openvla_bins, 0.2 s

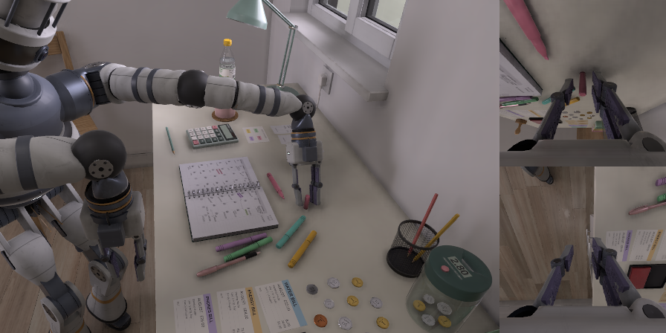R -212 171 610, -4 81 59, 98 -7 17, 32. L 149 81 922, 7 99 13, 97 -10 21, 32. Camera 635, 4 -81 -59

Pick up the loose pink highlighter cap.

128 128 128 128 128 128 67 128 128 128 128 128 128 0
